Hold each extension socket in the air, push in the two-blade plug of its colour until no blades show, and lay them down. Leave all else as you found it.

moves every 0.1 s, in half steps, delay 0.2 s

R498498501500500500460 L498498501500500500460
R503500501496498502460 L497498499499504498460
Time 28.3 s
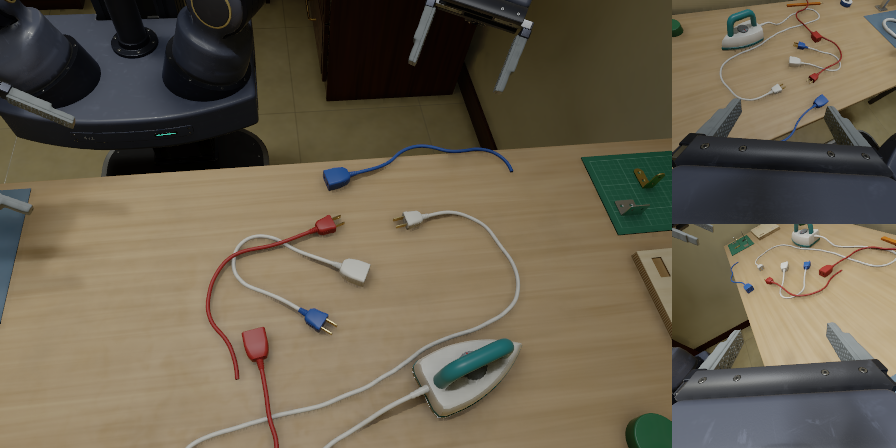C559 R425622341588545488476521405110e345546402 L551612376469560426407495535110e499547437

R508500503488492503460 L494500496498508496460
R519504502477484506500 L490502492499518494500
R530506499466476511500 L486504484500528491460
R539508498456470514460 L485506481499534487466
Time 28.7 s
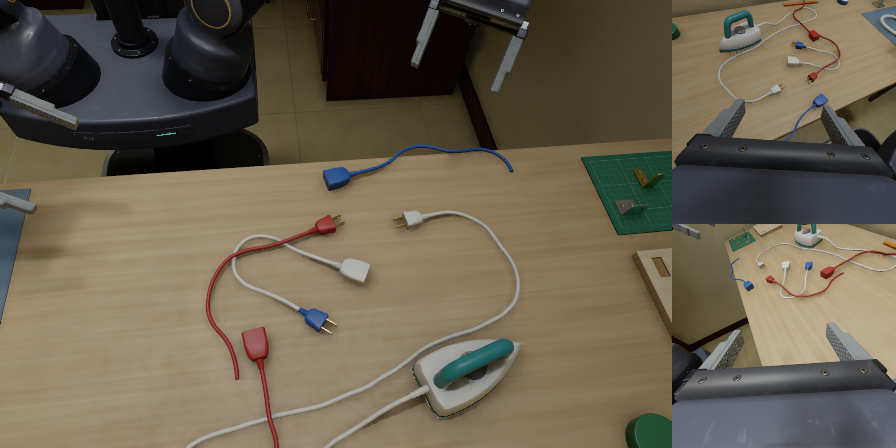C559 R427622341588546489482512402094e345546400 L550613375466561428409498542086e500548437

R541506499452468515467 L484508479498536486500
R539508500452466515500 L482506480498538486500
R541508499451464513500 L482506480499538487500
R541508499453462513500 L484506479499538487500
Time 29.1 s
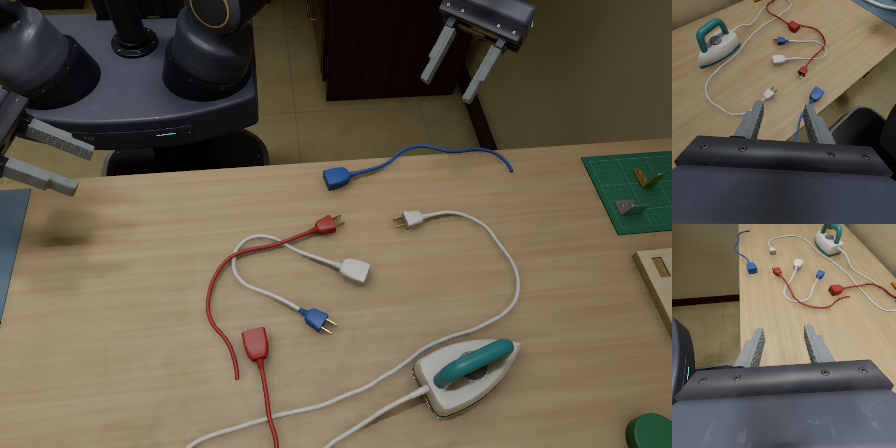C559 R436624340584553493506478403047e349546396 L547614370454564438423506564052e506550434

R541508499455462512500 L485506481498536486500
R540506501455462512500 L483506481498536486500
R540506501455462512500 L483506481498538486500
R541508499457460511500 L485506481499538487500
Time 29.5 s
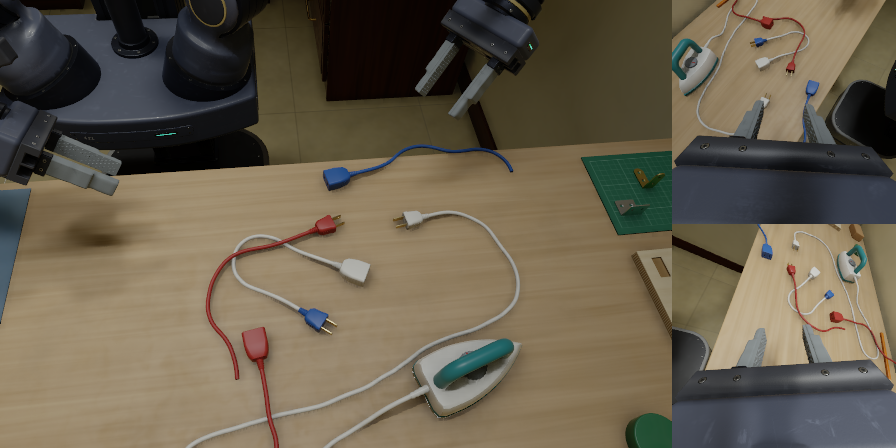C559 R445626340580559497535449422047e355548390 L544616365445568452445514582052e510553430

R540508497456458509500 L486508478499538487500
R539506500458458508500 L486508480500538485500
R540506501458458508500 L485506481500538485500
R539508500458456508500 L485506481498536486500
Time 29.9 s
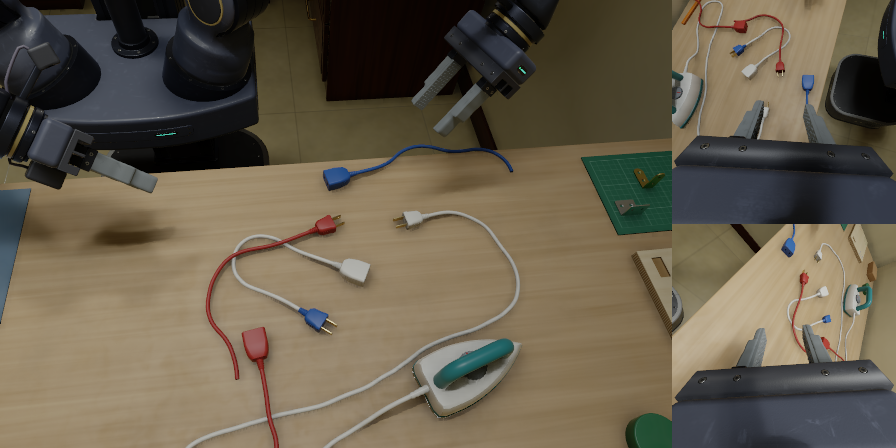C559 R454628339576565501559432457047e361549385 L541618361441574468472519594052e514556425

R541508499459456507500 L486506480498536486500
R541508499459454507500 L486506480499538487500
R539508500461454507500 L488506479499538487500
R539506500463454506500 L489508481498538486500
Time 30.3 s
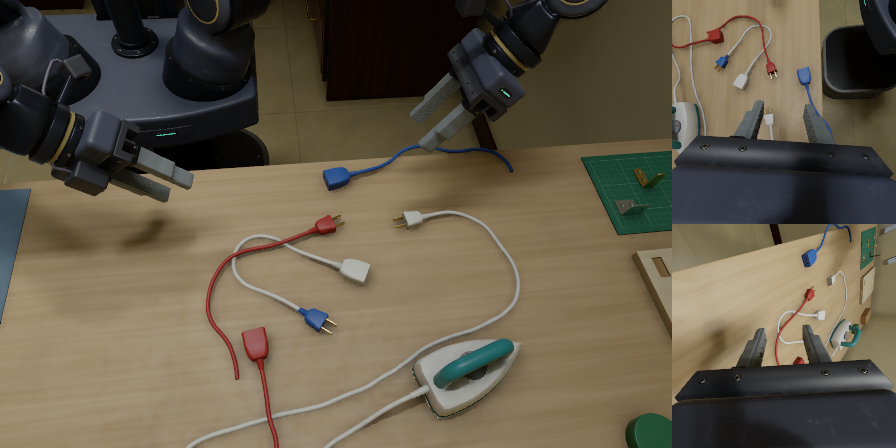C559 R464630339571571505571429500047e369552380 L538620356442580483501521598052e516559419

R541506499463452506500 L487508482498538486500
R539506500463452506500 L487506482498536486500
R541506499462450504500 L488506479498538486500
R539506500466450502500 L490506478498538486500
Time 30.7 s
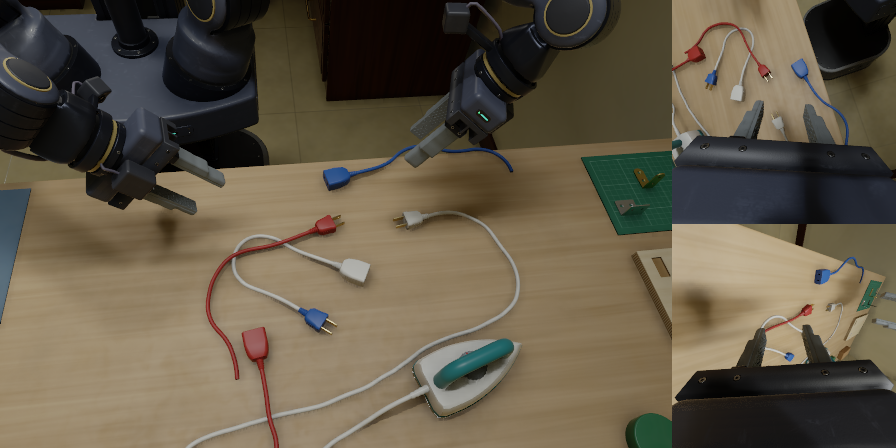C559 R473632338565576509566439544047e377556375 L536622352448585498531521593052e517561413

R539508500466450502500 L490506478500538487500
R541508499466448502500 L490506478500538485500
R541506499469448503500 L491506480498538486500
R542506501470446501500 L490506478498538486500
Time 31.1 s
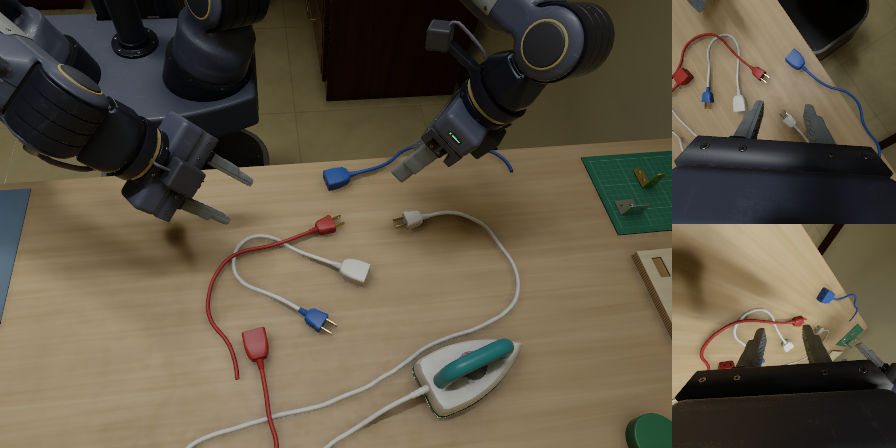C559 R482634338559580512543456579047e385561371 L534624347458590511557517580052e517564406

R539506500471448500500 L490506478499536487500
R539506500471448500500 L490506478498538486500
R539506500471446500500 L492506477498538486500
R541508499473444499500 L491506476498538486500
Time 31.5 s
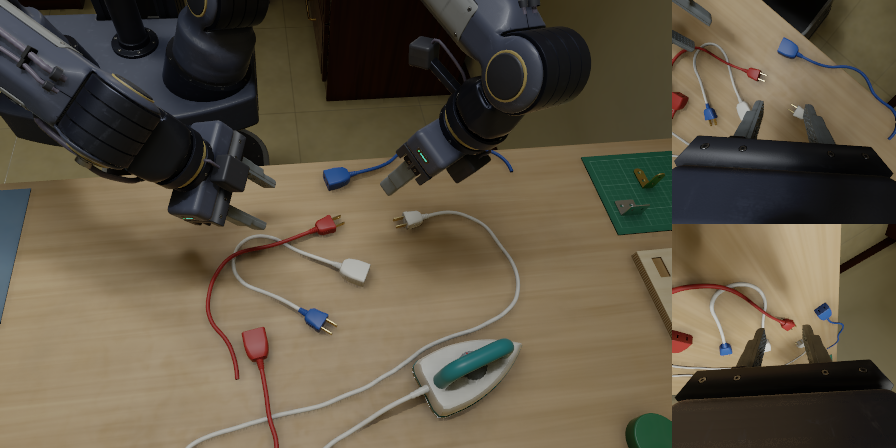C559 R491636337552584517508476597047e394568367 L533626342472594520579511561052e515565401

R541508499473444499500 L491506476498538486500
R535510499477450497500 L493506479499534487500
R527514501481460498500 L493502485499528489500
R520516500488472497500 L495500489499518492500
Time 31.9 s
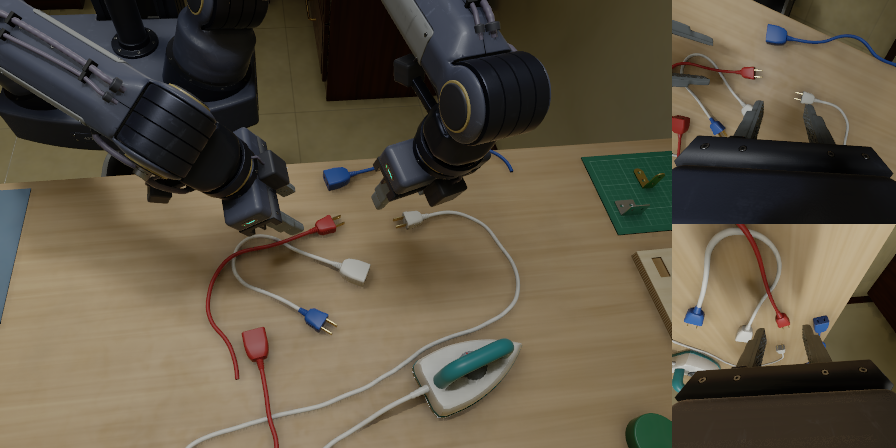C559 R499638337545587520469494595047e405578364 L532627336487596524593503537052e512566396

R509514500493486499500 L496500495498508496500
R502508499 L497500499499504498500
hold
L498498501500500500500
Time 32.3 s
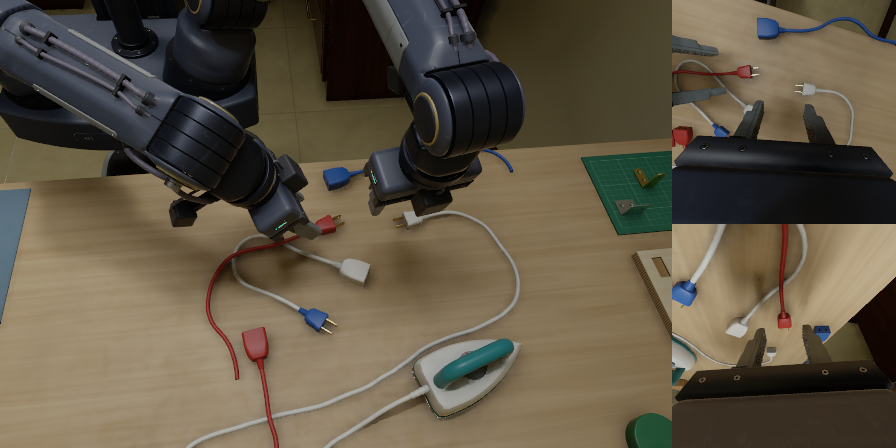C559 R502641336543588521456500590047e410582364 L531628335493597524596500528052e511565395

hold
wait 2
R497498503 L497496503
R495498504 L495496504e507504501
hold
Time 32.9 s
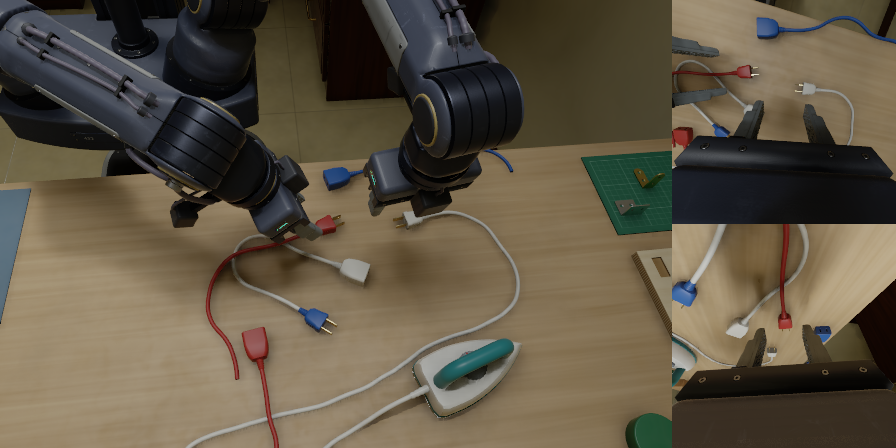C559 R502641336543588521456500590047e410582364 L531628335493597525596500528052e511566395

hold
hold
R502504504
R505514506500498500500
R513528509
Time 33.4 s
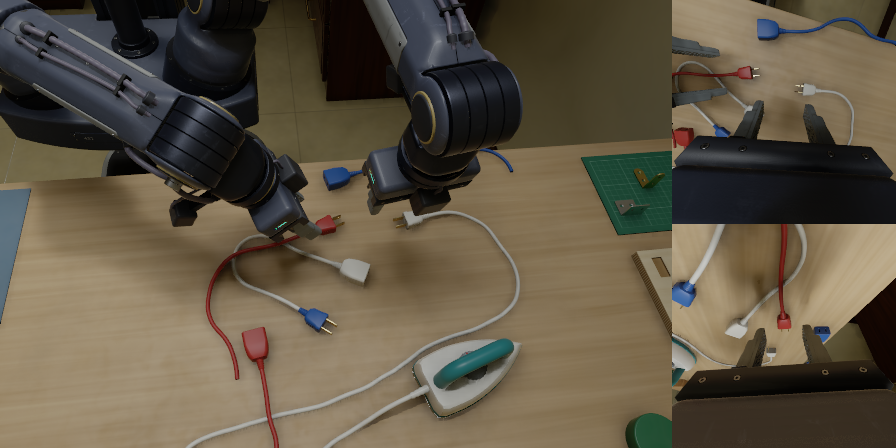C559 R502641337543588521456500590047e410582364 L531628335493597525596500528052e512566396

R516536510
R517538512
R514534511
R510522507
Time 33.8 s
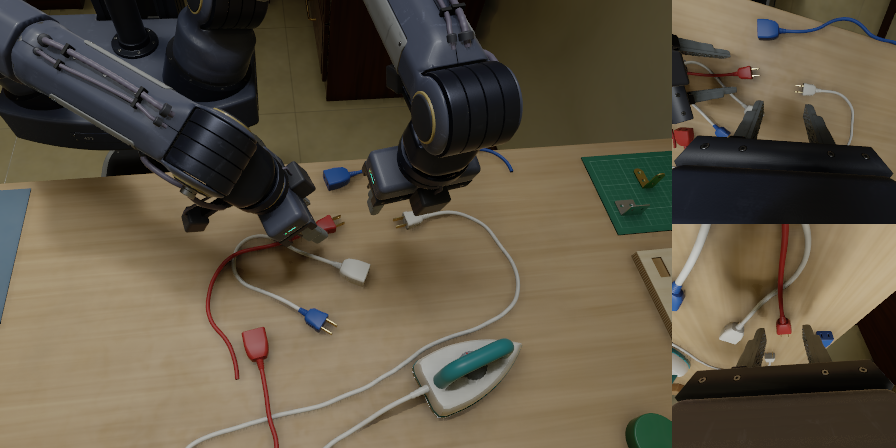C559 R505647338542588521456500590047e413586364 L531628335493597524596500528052e512566396

R504512505
R501502502
hold
R498498501
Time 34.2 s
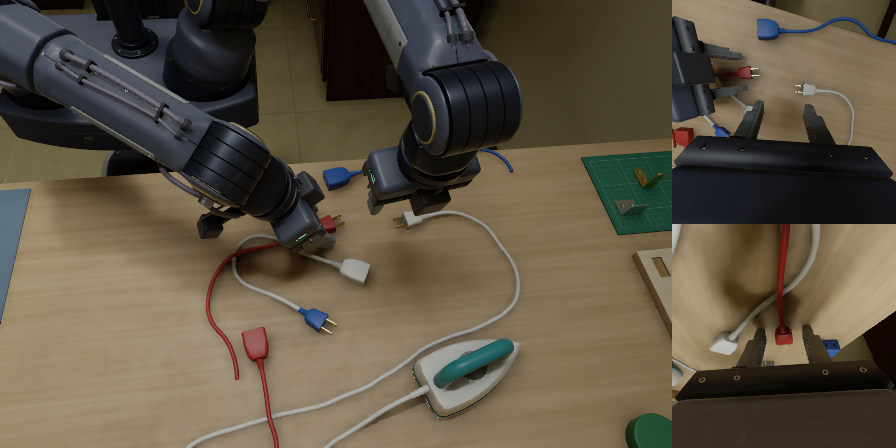C559 R508652339542588521455500590047e414588364 L531628335493597524596500528052e512566396

R498498501500500500460
R498498501500500500460
R497498503500500500460
R497498503500500500460
R498498501500500500470
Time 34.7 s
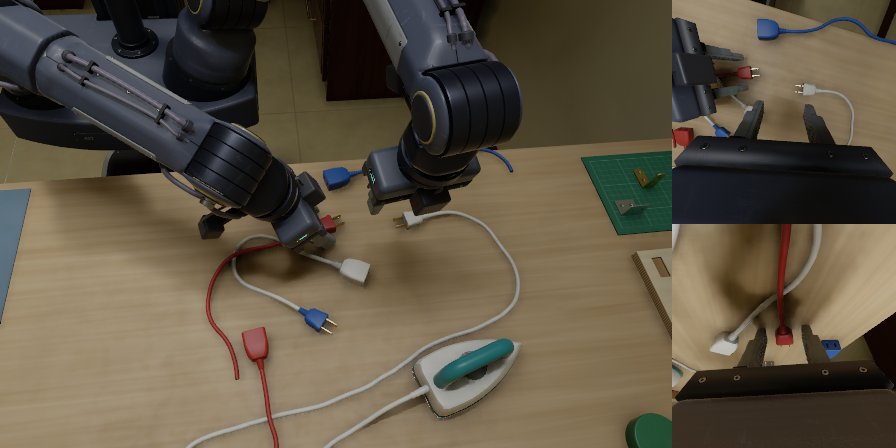C559 R508652339542588521455500590030e414588364 L531628335493597524596500528052e512566396

hold
hold
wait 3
R496486502
R496472502
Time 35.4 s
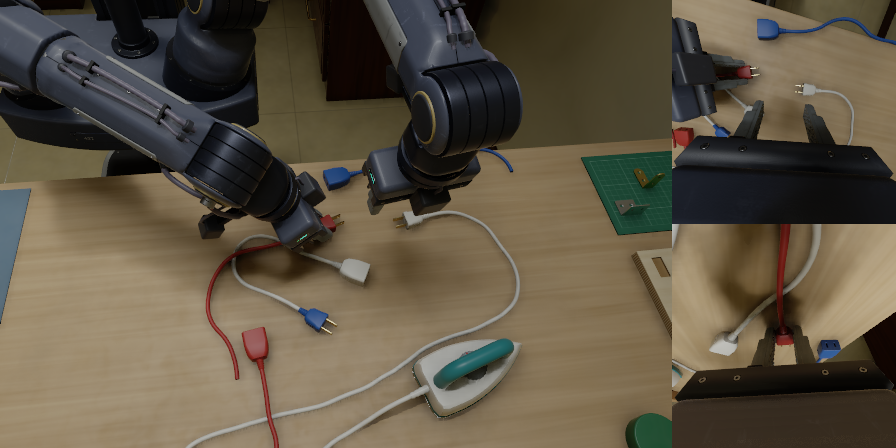C559 R508652339542588521455500590022e414588364 L531628335493597524596500528052e512566396

R493452499497502499500 L493498499
R486442493496506500500 L485500491
R466450483493512503500 L466504478
R448464473489520505500 L448510464
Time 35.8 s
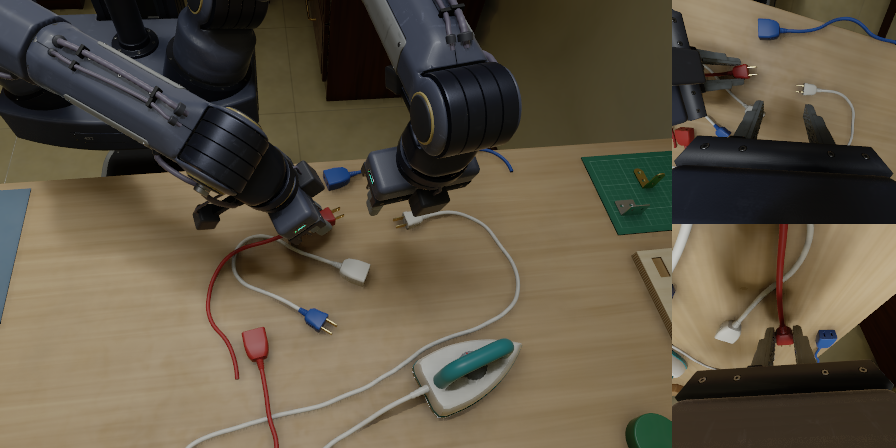C559 R506643339543588519457501590022e413584365 L530628334493597524596500528052e511566395

R432476463487526506500 L432514452
R426484459485528507500 L428516447
R424488458484530507500e457444526 L424516444500500500500
R424488458484530507500e462448533 L422516445
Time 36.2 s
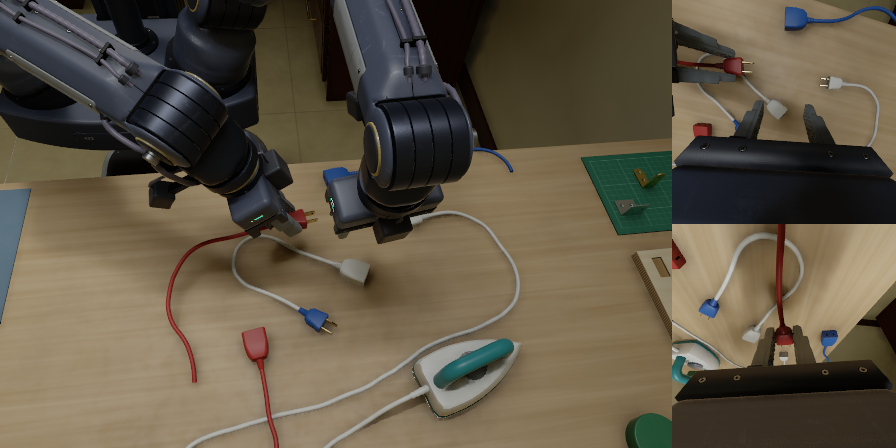C559 R494638331541591504474508596022e402572368 L517631324493597525596500528052e507569387

R422486459484530507500 L422516445
R421486457484532507500 L424516444
R422486459484532507500 L424516444500500500500
R424486460484530507500 L426516448
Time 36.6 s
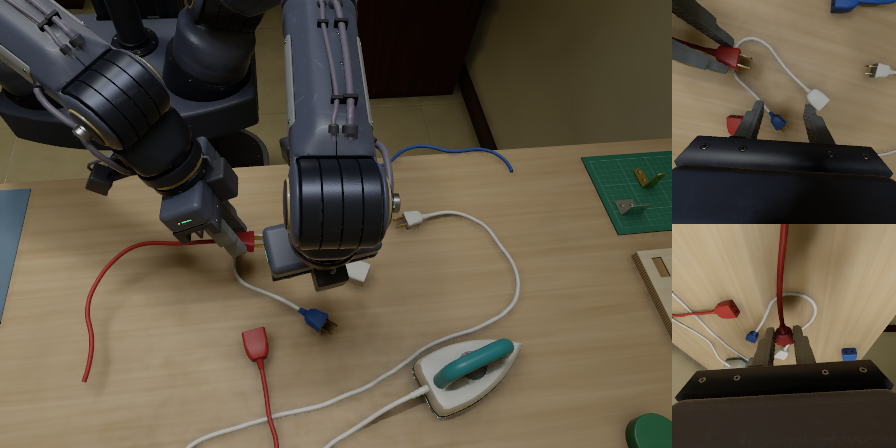C559 R477636322535592484495519598022e394561375 L501635312493597525596500528052e500575376

R436488465485524507500 L438520456
R449490475489518505500 L451522465
R467494484493512503500 L469520479
R484496494 L485514491
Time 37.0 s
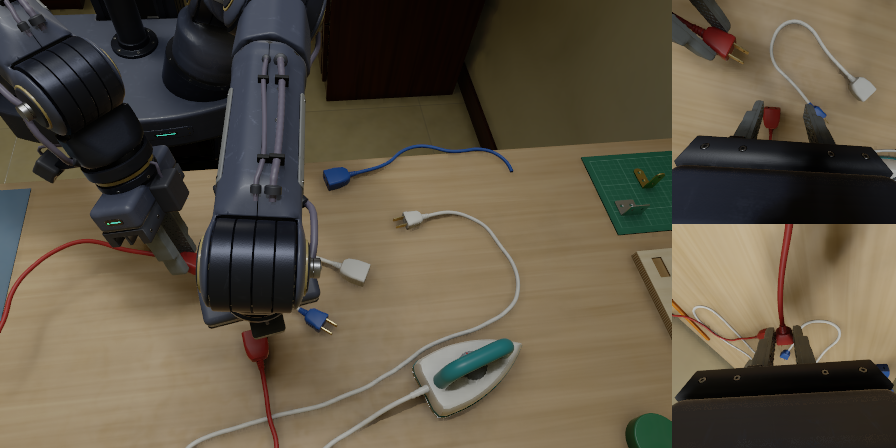C559 R464634314527591469512529595022e390556380 L488639302493596525596500528052e491583366

hold
hold
hold
hold
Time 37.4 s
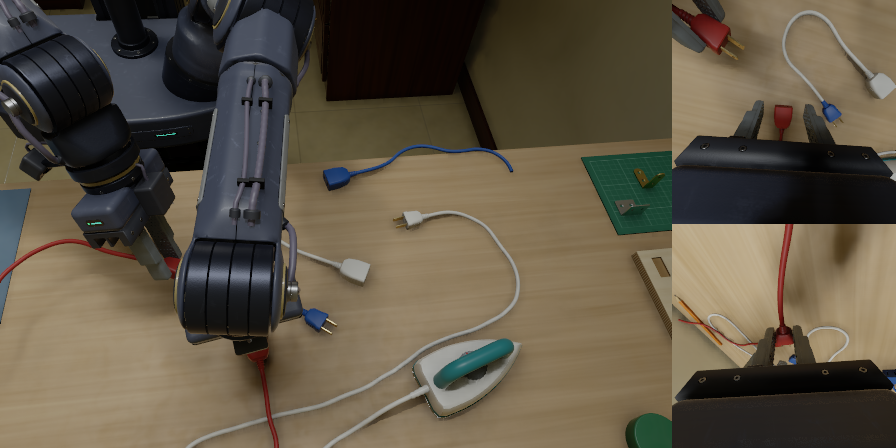C559 R462633313525591467514530594022e390555381 L486641301493596525596500528052e490585365

hold
R498498501500502500500
R499500503
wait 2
R498498501
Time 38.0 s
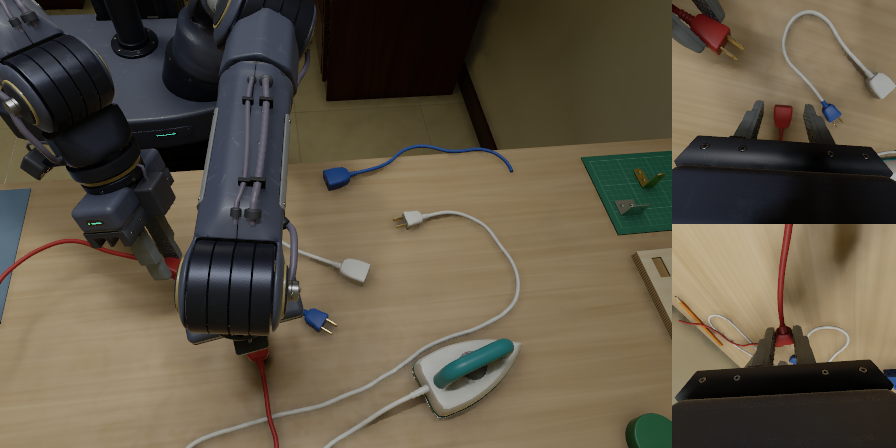C559 R462633313525591467515530594022e390555381 L486641301493597525596500528052e490585365

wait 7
L498500501
L499508498
L500516496
L502528490
L503538488
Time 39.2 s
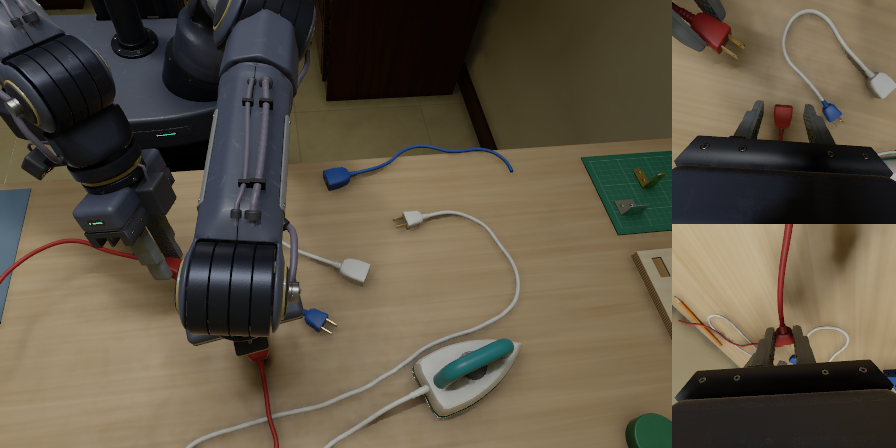C559 R462633313525591467515530594022e390555381 L486642300493597525596500528052e490586364

L504540485
L503534488
L501524493
L500512496
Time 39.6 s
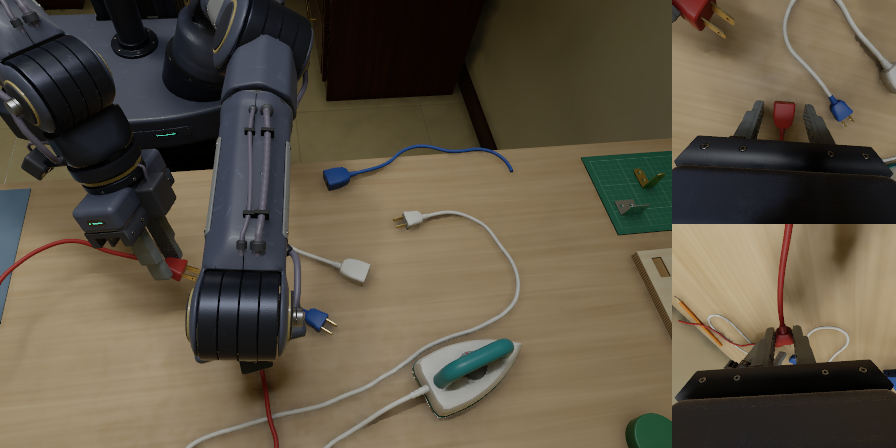C559 R462633313525591467515530594022e390555381 L487650297493596525596500528052e489593360

hold
hold
L499498503
L499498503498500501460
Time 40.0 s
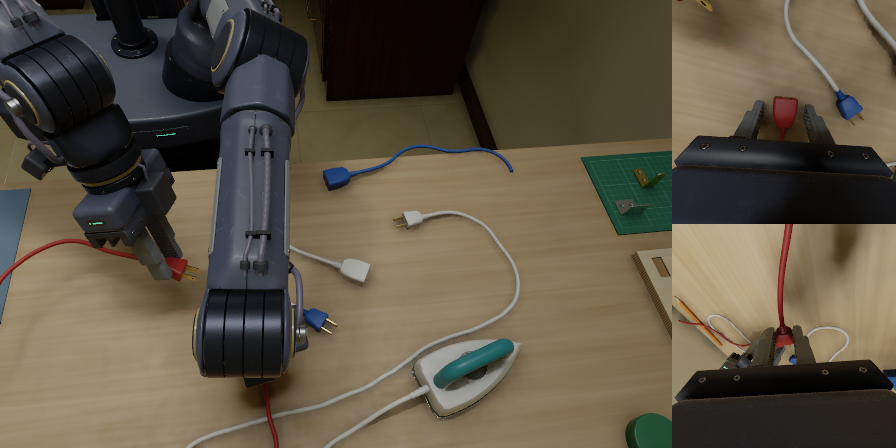C559 R462633313525591467515530594022e390555381 L487653296493597525596500528052e488594360

L499498503500500500460
L499498503499500498460
hold
L499498503500500500462
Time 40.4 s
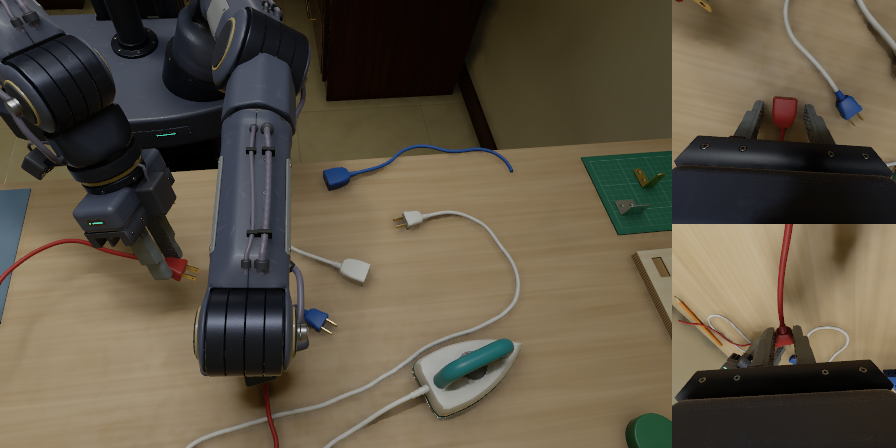C559 R462633313525591467515530594022e390555381 L488653296493597525596500528038e488594360

hold
hold
hold
hold
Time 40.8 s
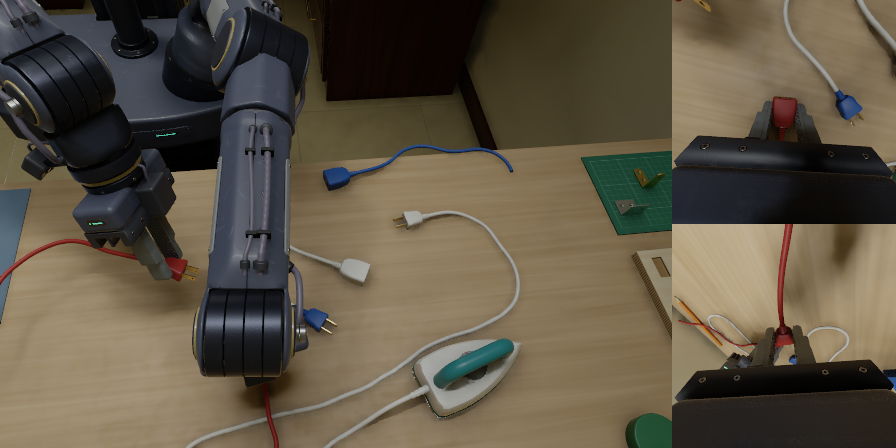C559 R462633313525591467515530594022e390555381 L488653296493597525596500528029e488594360

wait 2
R498494501 L497486503497500499500
R498488501 L497472503493500499500
R496482502 L498450505488500497500
R495476502 L497432508484500494500
R495472502 L497420508481500493500
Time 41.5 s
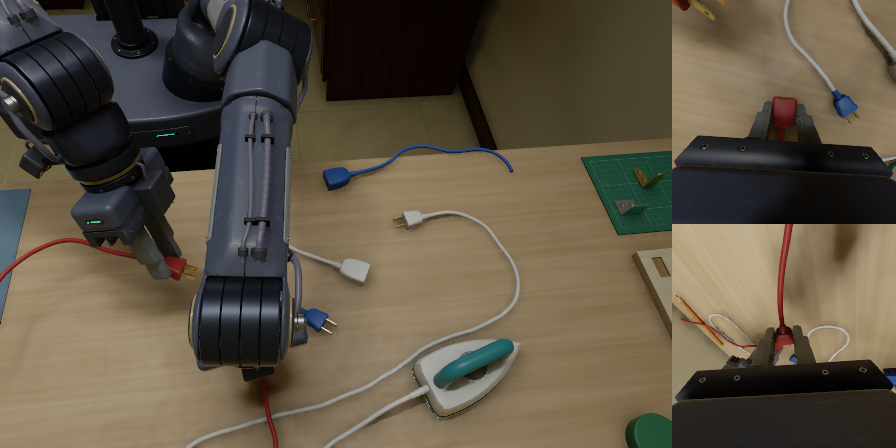C559 R462632313525591467515530594022e390555381 L488648296494598520596500528029e490588363

R495470502 L497418508480498496500
R496474502499500498500 L498428510484494499500
R498478501498502496500 L496440511486490502500e513464534
R499484503498504496500 L494460511492482506500e515478528
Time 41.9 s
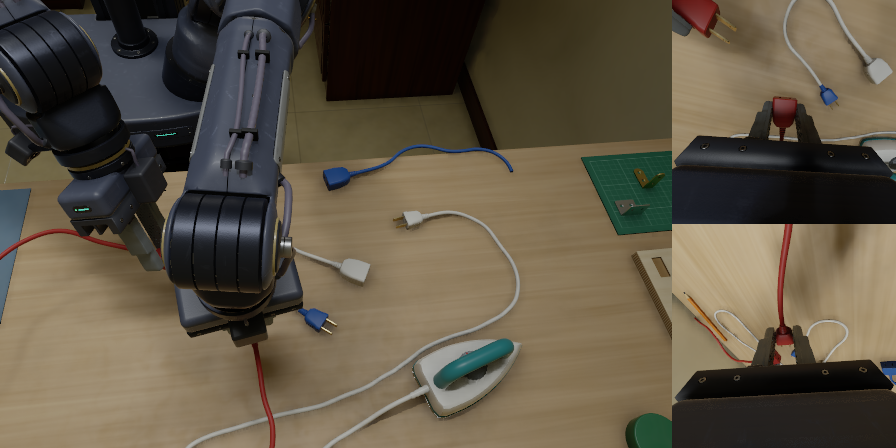C559 R461626313525591467515530594022e388554383 L487632298497600507595501530029e491575372

R502488505498506495500 L494476516496474511500e519484522
R502492505499506492500 L494486516497470512500
R502492505499506492500 L494490516498468514500
R501494506497506493500 L491490515499468516500
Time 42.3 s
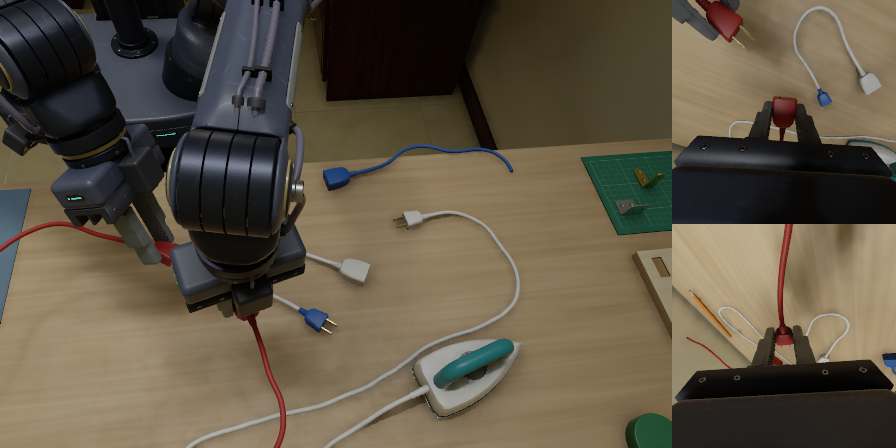C559 R462624314528589465520531593022e387552384 L486626300490600501589508546029e495570378

R502492505497506493500 L491490515499468516500
R502492505497506493500 L491490515498468514500
R502492505499508492500 L493490514498470514500
R502492505499508492500 L493488514498470514500
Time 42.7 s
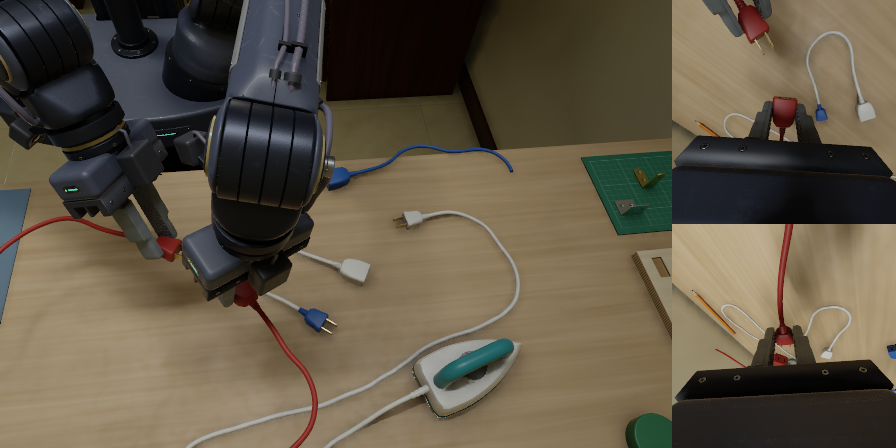C559 R463622315531587462526531591022e386551386 L485624303479598497574518565029e498566384

R502492505497506493500 L493488514499468516500
R501492506497506493500 L493490514500468515500
R502492505497506493500 L493490514500470513500
R503494503497506493500 L492490512499474512500
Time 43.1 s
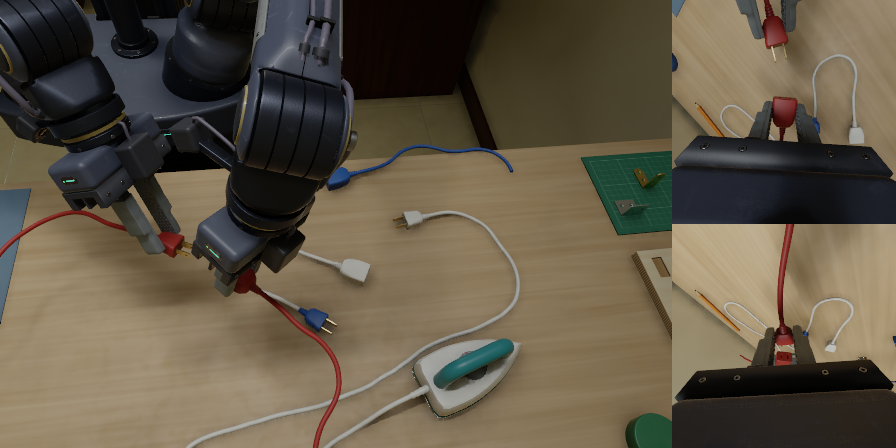C559 R463621315534584458532531589022e386550388 L484622306470595490554526580029e501562390

R507494501498504495500 L490492511498478510500
R511496499498502496500 L485494511499484507500
R514498496 L483496510
R512498497 L484498507
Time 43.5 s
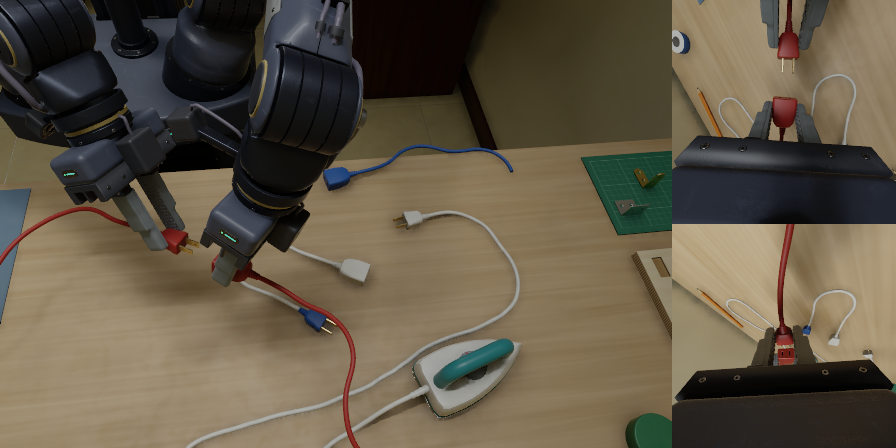C559 R465620315536582456536531588022e386550389 L482621308465592484538530588029e502559396

R508498499 L489498505500500500500
L495496504
hold
hold
